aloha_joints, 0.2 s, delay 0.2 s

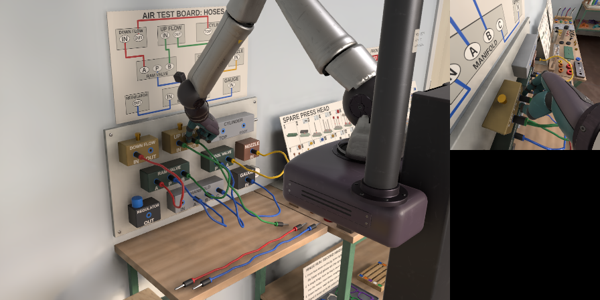R joints -7 48 7 96 101 -42 3, 643 4 1152, 58 9 -81, -4 -99 -14, 8, tips 12 31 123, 15 64 125, 6 45 63, -10 43 57, -22 42 51. Torso joints 964. Base. Camera -405 790 1604, 71 -62 -35, -66 -75 0
[-0.129, 0.842, 0.113, 1.683, 1.764, -0.741, 0.048, 0.09, 0.012, 0.031, 0.123, 0.015, 0.064, 0.125, 0.006, 0.045, 0.063, -0.010, 0.043, 0.057, -0.022, 0.042, 0.051, 0.964, 0.000, 0.000, 0.000]

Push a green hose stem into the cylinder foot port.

[-0.107, 0.703, 0.121, 1.838, 1.737, -0.707, 0.012, 0.11, 0.015, 0.029, 0.125, 0.015, 0.065, 0.125, 0.006, 0.043, 0.069, -0.010, 0.041, 0.063, -0.021, 0.039, 0.056, 0.964, 0.000, 0.000, 0.000]
